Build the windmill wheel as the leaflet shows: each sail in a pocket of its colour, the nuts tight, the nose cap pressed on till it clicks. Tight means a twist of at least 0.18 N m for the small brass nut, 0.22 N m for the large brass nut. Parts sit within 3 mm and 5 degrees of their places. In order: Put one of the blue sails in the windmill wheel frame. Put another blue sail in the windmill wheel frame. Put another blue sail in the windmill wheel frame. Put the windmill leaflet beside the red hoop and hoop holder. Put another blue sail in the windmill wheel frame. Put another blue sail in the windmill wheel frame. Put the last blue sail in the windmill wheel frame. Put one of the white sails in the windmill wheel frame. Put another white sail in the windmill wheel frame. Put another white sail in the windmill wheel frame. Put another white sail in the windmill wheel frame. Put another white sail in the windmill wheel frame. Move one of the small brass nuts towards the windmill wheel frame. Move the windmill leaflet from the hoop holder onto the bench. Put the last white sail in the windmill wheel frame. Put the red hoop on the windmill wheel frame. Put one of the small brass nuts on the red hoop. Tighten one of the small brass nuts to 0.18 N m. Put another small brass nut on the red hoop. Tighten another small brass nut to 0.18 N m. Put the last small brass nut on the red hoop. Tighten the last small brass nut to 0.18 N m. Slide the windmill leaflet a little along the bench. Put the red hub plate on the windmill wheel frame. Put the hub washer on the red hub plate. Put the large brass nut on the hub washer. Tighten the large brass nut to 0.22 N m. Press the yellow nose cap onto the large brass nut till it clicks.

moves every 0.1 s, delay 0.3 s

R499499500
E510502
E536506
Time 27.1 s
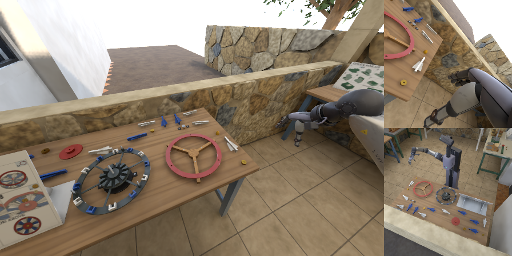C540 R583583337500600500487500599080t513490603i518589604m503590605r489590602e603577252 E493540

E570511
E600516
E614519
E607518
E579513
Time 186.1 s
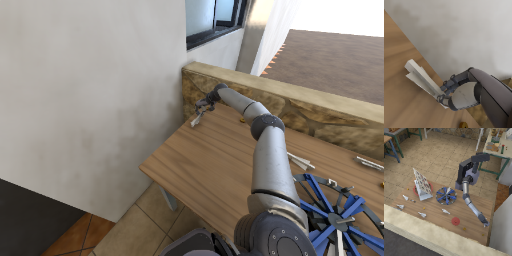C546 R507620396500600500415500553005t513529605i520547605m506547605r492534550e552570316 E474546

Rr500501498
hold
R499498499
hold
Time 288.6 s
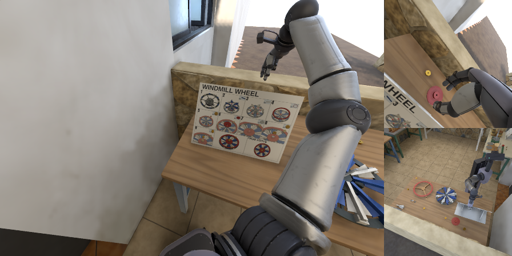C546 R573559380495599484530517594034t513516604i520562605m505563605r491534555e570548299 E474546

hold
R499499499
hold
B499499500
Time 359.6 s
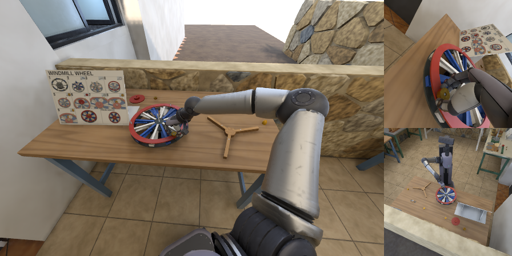C546 R473615349501600500411501546018t512522604i520552605m506554604r492534553e553542306 E474546

R502499500500551500500t506526490i498489496m500488495r500500498e389462441
R502498501501557500500r500500498
R501498500501562500500t505524491r500500498e421498459
R501499500501565500500i497487495r500500498
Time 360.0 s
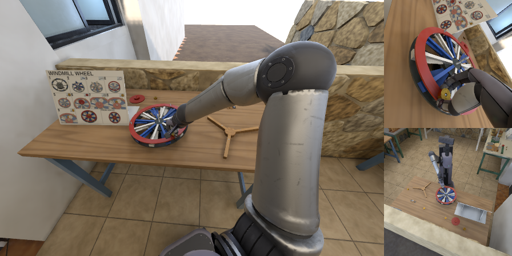C546 R474615349500600499448501585016t511523604i520551605m504554604r492533551e522520290 E474546

R500499499501566500500e463513493
R500499499500566500500e477517509
R500499499500565499500r500501499e484521519
R500499498500565499500e487525526
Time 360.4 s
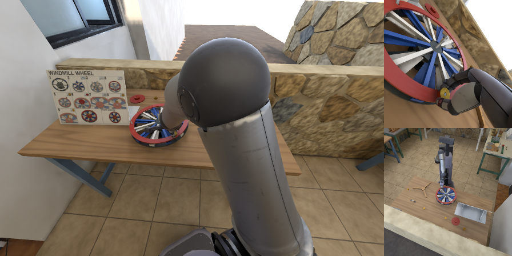C546 R474615350499600499517501599017t513523604i520552605m505554604r492533549e500521279 E474546

R501499498500565499500e487529529
R501499498500565500500
R501499498500565500500t503524491r499501499
R500499497500565500500e489538529
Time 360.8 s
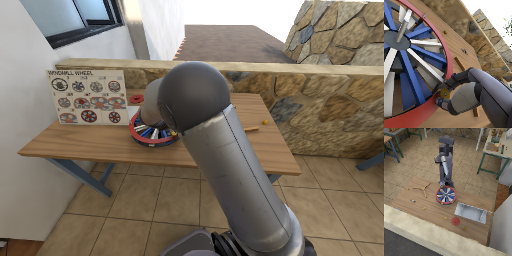C546 R474615350499600500579501561017t513523604i520552605m505554604r492534548e495528286 E474546

R500500497499565500500
R500500497499564500500
R499499498499550499500
R499499498500530499500
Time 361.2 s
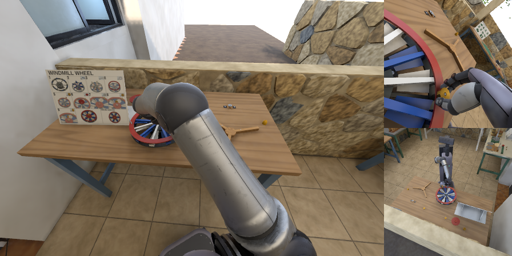C546 R474615349499600501600501490016t513524604i520552605m505554604r491535547e491540295 E474546

hold
R499499498500503500500
hold
Rt501524491r500501500
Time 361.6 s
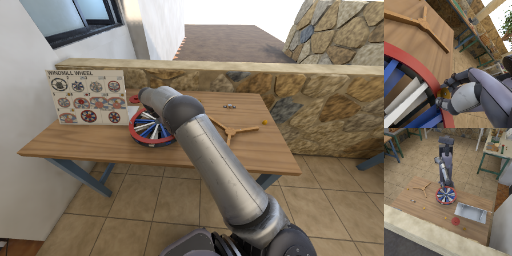C546 R474615349500600500586500448016t513524604i520552605m505554604r491535547e491547301 E474546

hold
Rt500516495i498491497m500492497
Rt500504499i500498499m500498499r500499500
Rt500499500i500501500m500501500
Rt500498500i500502500m500502500
R499499498500493500500t500497500i499503500m500503500
R500499498501473500500t500495500i500506500m500505500r500500501
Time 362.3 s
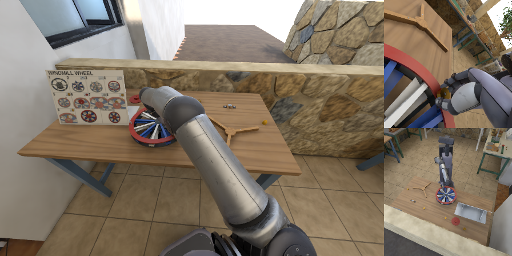C546 R474615349500600500585500448018t513523604i521553605m504555605r491536547e491548301 E474546

R500499499501453500500i499506499m500505500r500499504
R501499499501438500500m501503500r501499506e501462472
R500499499500433500500t500499500i500502500r501499505e511460475
R500498499500431500500r500500504
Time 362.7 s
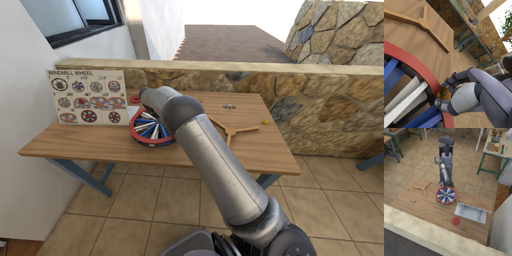C546 R474615349499600500592501461027t513519604i520558605m504559605r491535547e490544298 E474546

R499499500500431500500r500500503e522462477
R499499499500431500500
R499499499500432500500e530469483
R499499498500432500500
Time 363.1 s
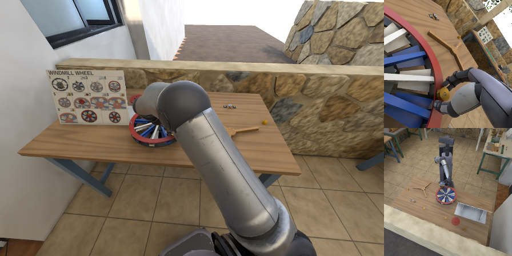C546 R474615350499600500597501525031t513517604i520562605m505561605r492534553e493534292 E474546

R499499498500432500500e537478493
R499499498500431500500
R499500498500433500500
R499500498500439501500
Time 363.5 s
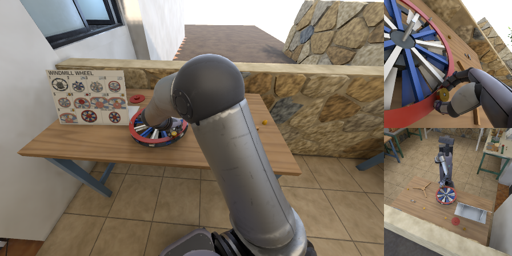C546 R474615350500600500551500586031t513517604i520562605m505561605r492534555e502523286 E474546

R499500498500445501500
R498500499500450501500
R498500499500451500500
R500499500500451500500
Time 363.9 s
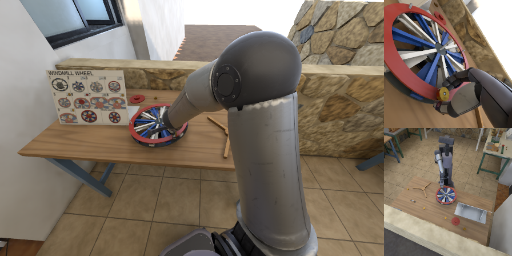C546 R474615350501600500477501597031t513517604i520562605m505561605r492534555e515519286 E474546

R502498501500460500500
hold
hold
R499499498501497500500
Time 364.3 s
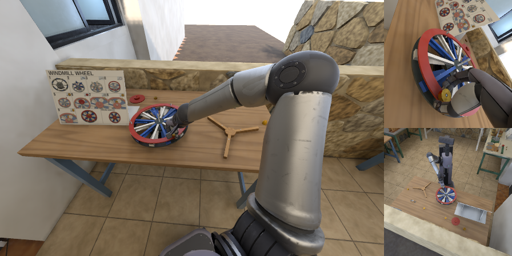C546 R473615349501600499428501570031t513517604i520562605m505561605r492534555e542529300 E474546

hold
hold
Rt499504500i500495500m500496500
hold
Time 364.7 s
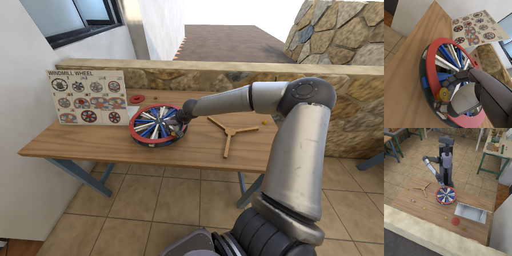C546 R474615349501600500415501553031t513517604i520562605m505561605r492534555e552539305 E474546

Ri500495500m500496500
Rt500503500i500495500m500496500
Ri500495500m500496500
Rt500503500i500495500m500496500
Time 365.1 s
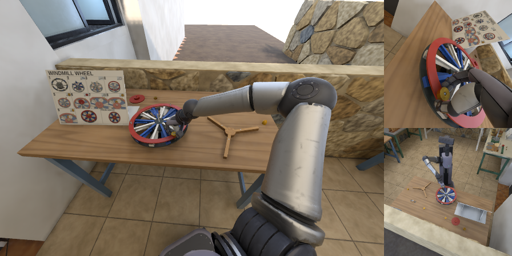C546 R474615349500600500415500553024t512520604i520557605m505558605r492534555e552539305 E474546

Rt501504499i499498499m500498499
R499500499500502500500t502515496i498493497m499494497r500500498
R499500499500514500500t503524491i498489496m499489495
R499500499500528500500t503526491i498487496m499488495r500500497e446450474
R499499499500539500500t503526490m500488495
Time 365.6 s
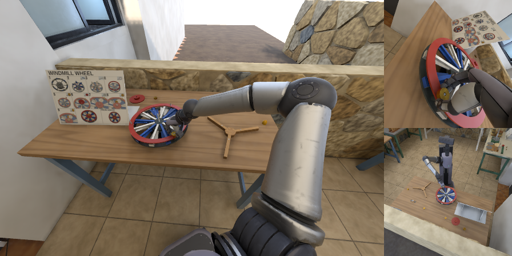C546 R474615349500600500415500553020t512521604i521554606m505555605r492534555e552539304 E474546

R500499500500544500500i498488496r500500498
R501499500500546500500r500500498
R501499500501550500500r500500498e409484451
R501499500501553500500
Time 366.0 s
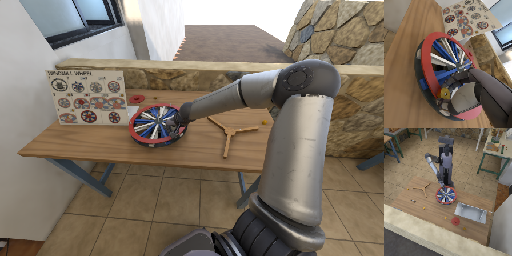C546 R473615349500600499434501575016t511524604i520552605m505554604r492534552e530522294 E474546

R501499500501556500500t505525490r500500498
R501499500501554500500
R501499499500539500500
R500499499500521499500i497488495r500501498
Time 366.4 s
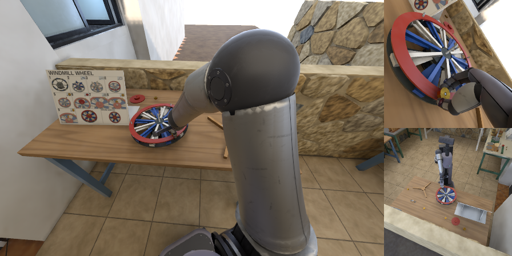C546 R474615350500600500485500599016t511524604i521552605m505554605r492534550e505519281 E474546

hold
hold
hold
R501499499500500500500r500501500
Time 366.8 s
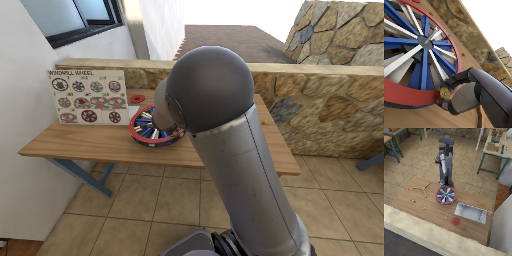C546 R474615349499600500526500597016t512524604i521552605m505554604r492534548e500521279 E474546

R501499499500504500500t505529487i497485494m499486494
R501499499500511500500t505530487
R500499499500518500500
R500499500500521500500i497484494e496506507
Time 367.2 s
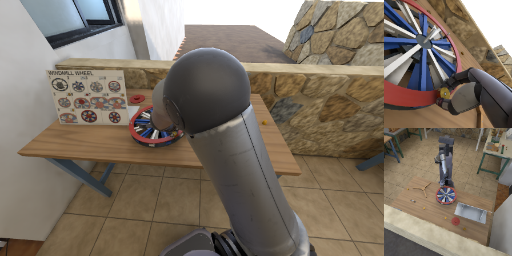C546 R474615349500600500528500596016t512524604i521553605m505554604r492536547e499521280 E474546

R500499500500523500500
R500499500500523500500e497508510
R500499500500523500500
R500499500500523500500e495509509
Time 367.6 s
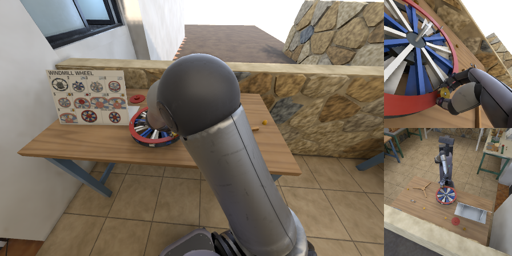C546 R474615350500600500547500588015t512524604i521552605m504553604r492536547e497523281 E474546

R500499500500523500500e497509512
R500499500500523500500
R500499500500523500500e497511512
R500499500500523500500
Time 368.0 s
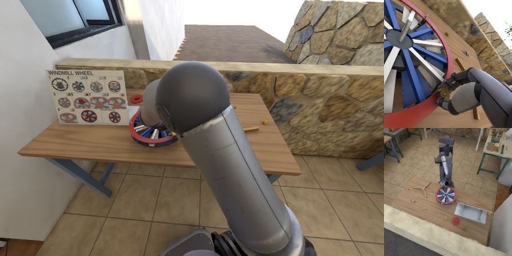C546 R474615350500600500569500572015t511524604i521552605m504553604r492536547e495526284 E474546

R500499500500519500500
hold
hold
R500499499t508530486
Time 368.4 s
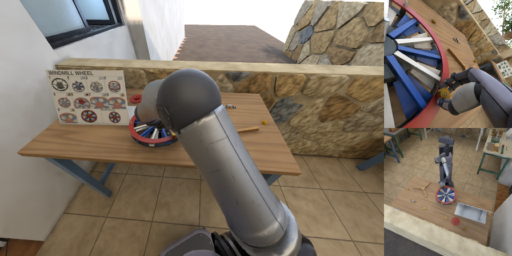C546 R474615350500600500585500553015t510524604i521552605m504553605r492536547e494530287 E474546

hold
hold
hold
hold
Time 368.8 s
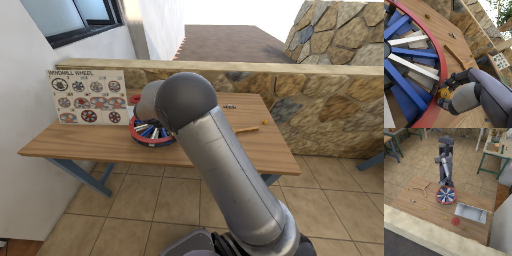C546 R474615350500600500587500549015t510524604i521551605m504553605r492536547e493530288 E474546

R501499500
R501499500501501500500
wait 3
R501499500500507500500t508530486i496484493
R501499500500514500500
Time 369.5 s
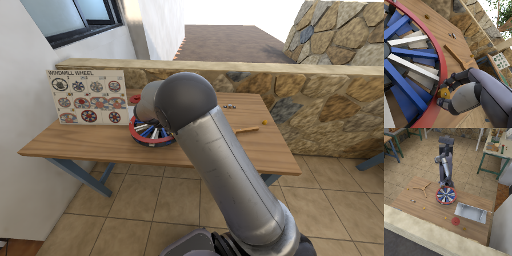C546 R474615350500600500587500549015t510524604i521552605m504553605r492536547e493530288 E474546

R501499500500520500500
R501499500500522500500
R501499499500523500500
R501499499500523500500e498513512
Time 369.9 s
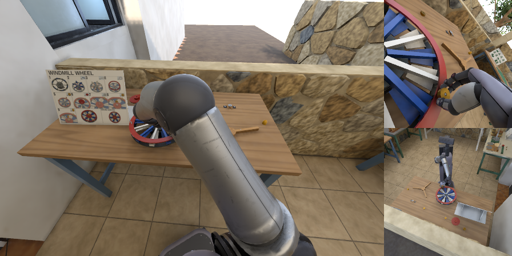C546 R474615350500600500592500538016t511524604i520552605m503553605r492536547e492532289 E474546

R501499499500523500500
R501499499500523500500
R501499499500522500500
R501499499500522500500
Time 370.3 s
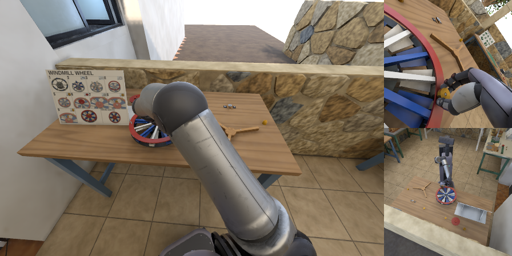C546 R474615350500600500599500514016t510524604i520552605m503553605r492536547e491536292 E474546

R501499499500522500500t510531486m501486493
R501499498500522500500
R501499498500516500500
hold
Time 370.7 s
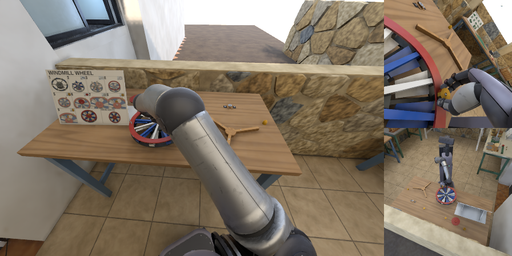C546 R474615350500600500599500489016t509524604i520552605m504554605r492536547e490541295 E474546

Rt513531485
hold
hold
R501499500500507500500
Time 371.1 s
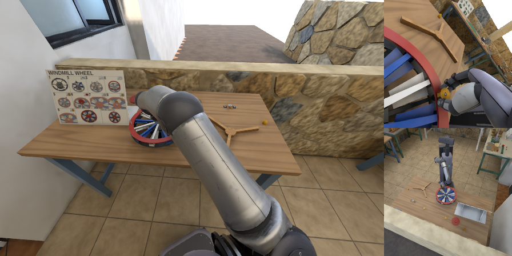C546 R474615350500600500597500476016t508524604i520552605m505554604r492536547e490543297 E474546

R501499500500514500500
R501499500500519500500
R501499500500520500500
R501499500500515500500
Rt515531485i497483493m500487494
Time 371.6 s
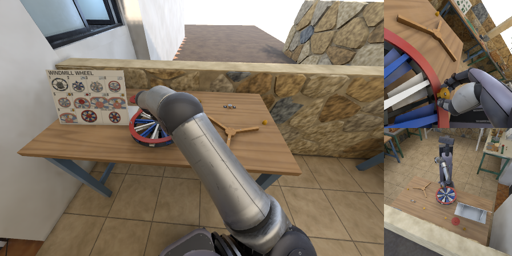C546 R474615350500600500596500470016t509524604i520552605m505553604r492536547e490544298 E474546

hold
hold
hold
Rt513524491i498487495m498490496
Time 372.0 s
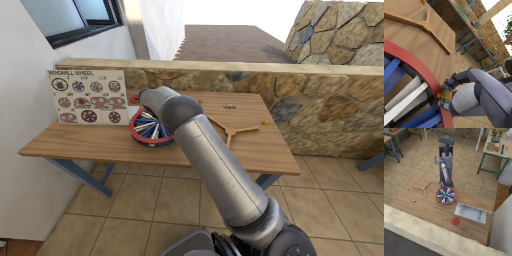C546 R474615350500600500589500454016t507524603i519552605m506554604r492536547e491547300 E474546

R501499500500501500500t505509498i499496499m499496499
Rt500499500i500501500m500501500
R501498500t500498500i500502500m501502500
R500491499t501497500i500503500m501503500
R500484498500497500500t502497500i500504500m501504500
R500484498500479500500t504489500i500512500m500512500r500499504e502480488
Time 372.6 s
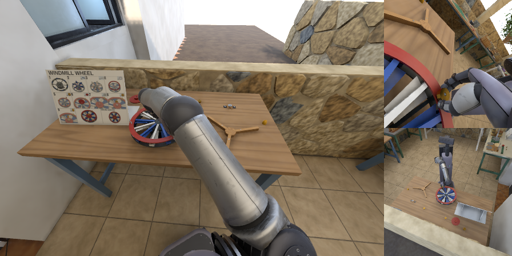C546 R475615350500600500588500453019t506522604i519553605m506555605r492536547e491547301 E474546

R500490498500458500500t505487500i500514500m499512500e502470479
R499495498500441500500t504491500r500499505
R499498498500434500500i501505500m499504500r500499504
R500498499500432500500r500499504
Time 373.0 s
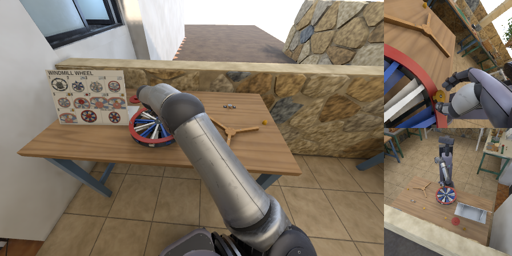C546 R475611349500600500593500463034t509515604i519562605m507563605r492535549e491545299 E474546

R500499499500432500500e520462472
R500499499500432500500t501500501
R499499499500433500500e533469482
R499499499500433500500
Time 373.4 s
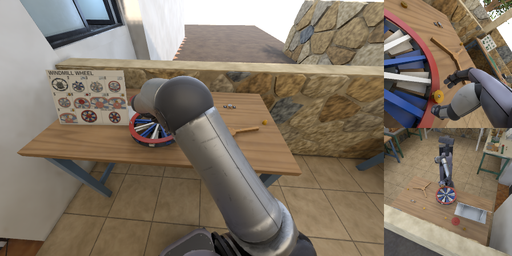C546 R475611350500600500590500544048t512509604i520569605m506569605r492534555e494529287 E474546

R498498498500436501500
R499494497500454501500
R499488498500474501500
R499482499e520492499
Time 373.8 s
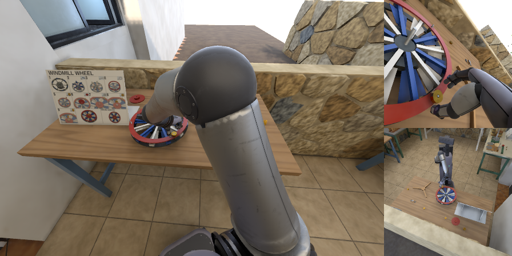C546 R475610350501600500534500594048t513509605i520569605m506569605r492534555e505520282 E474546

R499480500e517494499
R499484499e512496499
Re506498499
hold
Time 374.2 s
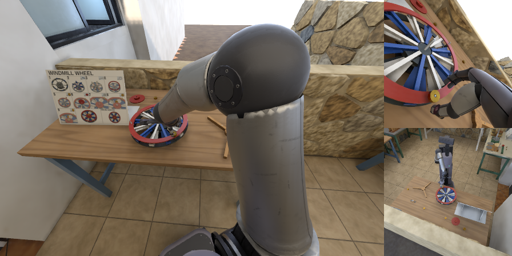C546 R474606350500600500512500599048t513509605i520569605m506569605r492534555e513517281 E474546

hold
hold
hold
hold
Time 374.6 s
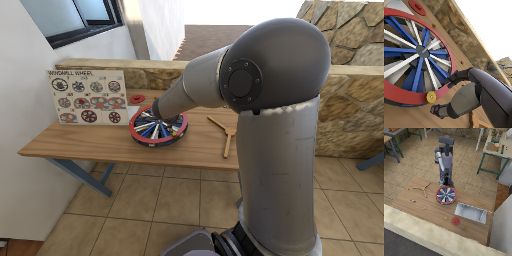C546 R474604349500600500512500599048t513509605i520569605m506569605r492534555e514516281 E474546

B503499500
B510498500
B522495500
B534493500
B544490499
B553489499
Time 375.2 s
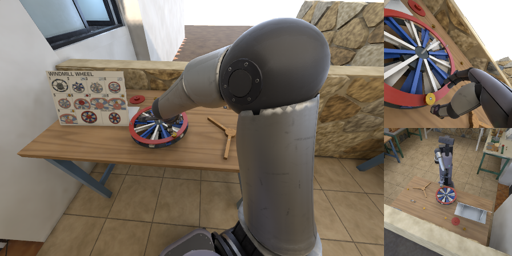C546 R474603350500600500512500599048t513509605i520569605m506569605r492534555e514516283 E474546

B560487499
B565486499
B567485499
B567485500
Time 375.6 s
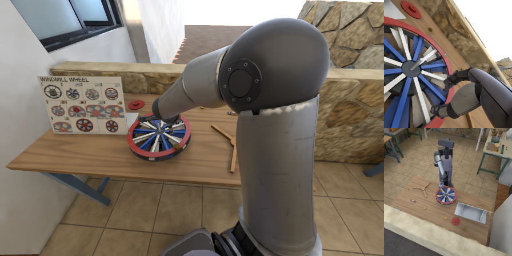C546 R474604350500600500512500599048t513509605i520569605m506569605r492534555e514516282 E474546

B566486500
B562487499
B555488499
B547490499
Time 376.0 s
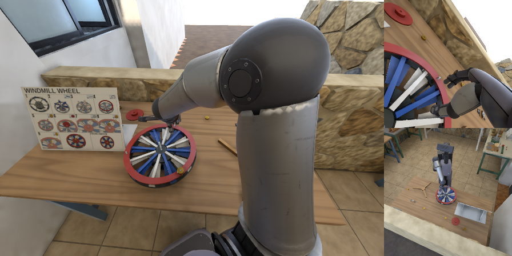C546 R474604349500600500512500599048t513509605i520569605m506569605r492534555e515516277 E474546

R501498497 B537492500
B526494500
B514497500
hold
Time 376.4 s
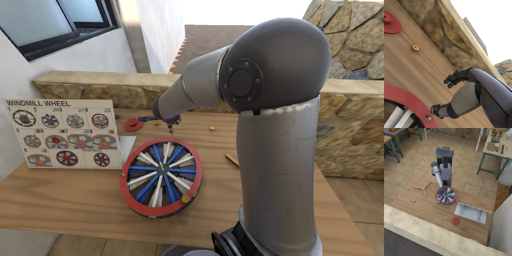C546 R475604349500600500512500599048t513509605i520569605m506569605r492534555e514516280 E474546

hold
hold
hold
hold
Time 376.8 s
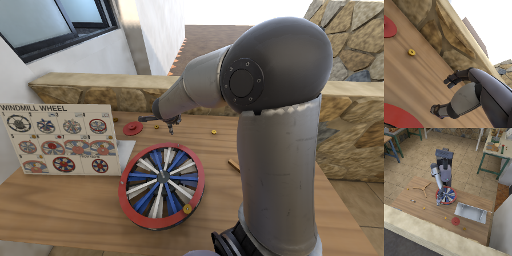C546 R475604349500600500512500599048t513509605i520569605m506569605r492534555e514516281 E474546

R493499507500495500500
R486499513500489500500
R478499521500483500500
R474500525500480500500
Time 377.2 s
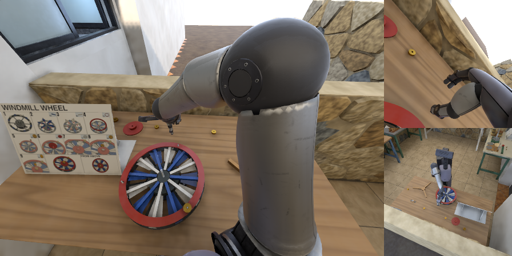C546 R474604350500600500512500599048t513509605i520569605m506569605r492534555e514516281 E474546

R472499527500478500500
R471499527501478500500
R471499528501478500500
R471500528501478501500
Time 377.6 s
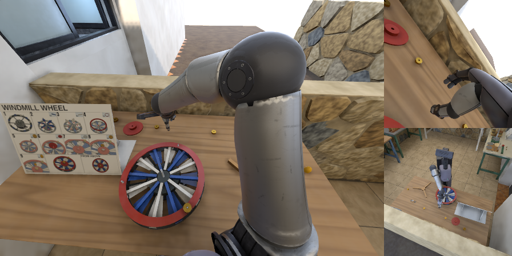C546 R466604357500600499491501600048t513509605i520569605m506569605r492534555e516521290 E474546

R471502528500477501500
R471504528500477501500
R472510528500477500500
R472516528501478500500
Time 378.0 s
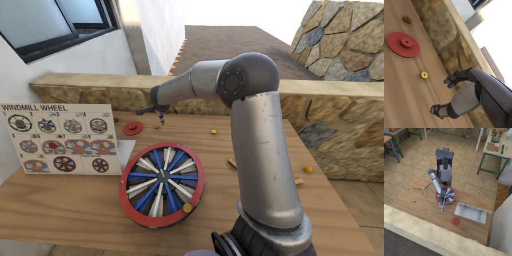C546 R457604367500600499466501594048t513509605i520569605m506569605r492534555e518530301 E474546

R475528525501480500500
R479537521501484501500
R486541514500489501500
R492538507501493501500
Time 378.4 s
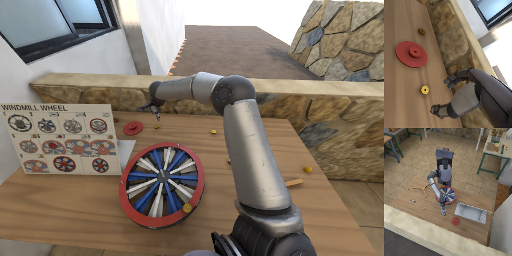C546 R447609376501600499443501582048t513509605i520569605m506569605r492534555e516544311 E474546

R496526502501497500500
hold
R499504499
hold
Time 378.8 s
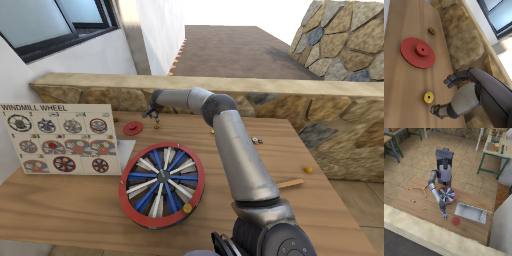C546 R444621380500600499435500576048t513509605i520569605m506569605r492534555e513554314 E474546

hold
hold
hold
hold
R499498498
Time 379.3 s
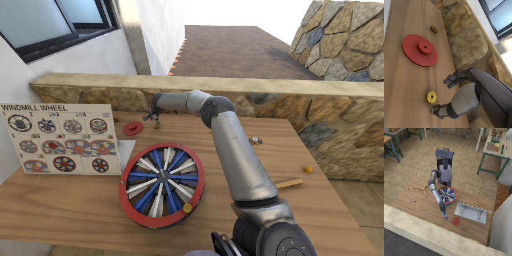C546 R444623380500600500435500576048t513509605i520569605m506569605r492534555e512556315 E474546

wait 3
R500510498t500504500i500496500m500496500e502508503
R500521499i500495500m500495500e500514504
R500529499t500504500i500495500e498517504
R500528500t500504500i500495500m500495500e496515503
R499519499t500504500i500495500m500496500e498511502
Rt500504500i500495500m500496500e498505501
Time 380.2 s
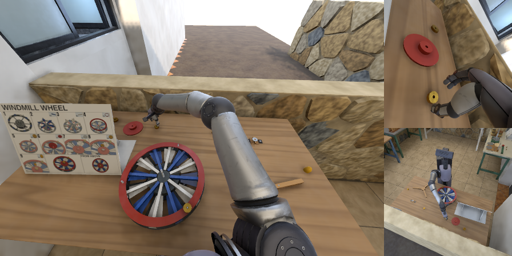C546 R444625380500600500435500576042t513511605i520566605m506566605r492534555e512558316 E474546

Rt500505500i500495500m500496500
Rt500505500i500495500m500496500
Rt500505500i500495500m500496500
Rt500505500i500495500m500496500
